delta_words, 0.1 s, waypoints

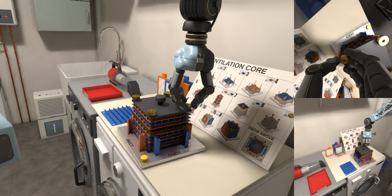R 139 224 566, 0 100 0, -99 0 12, 20, tips 0 -19 175, 30 12 176, 0 24 179, -30 12 176. Base. Camera 402, 1 36 93, 100 -3 0

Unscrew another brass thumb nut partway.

R left 1 ccw 42 close 14t500507498i500501501m500488496r500501500 B500500500
